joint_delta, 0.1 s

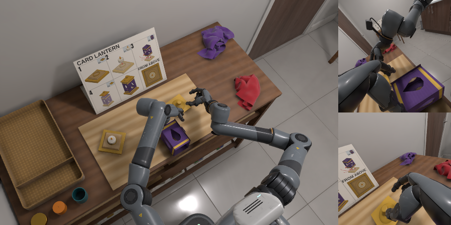R joints 7 69 -23 120 18 -61 135, 612 -342 968, 62 40 -67, 43 -89 -13, 29, tips 16 15 123, 26 77 125, 6 44 75, -13 40 67. L joints 79 10 -54 59 97 -75 -38, 567 -175 983, -13 2 -99, 13 99 0, 96, tips 16 13 122, 29 -104 124, 6 -107 125, -13 -40 66. Torso joints 647. Camera 188 289 2239, 30 -35 -89, -65 -76 8

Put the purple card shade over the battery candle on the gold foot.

R500500500500500500500501t500500500i500500500m500500500r500500500 L496501499500499502497500t500500500i500498499m500500500r500499499
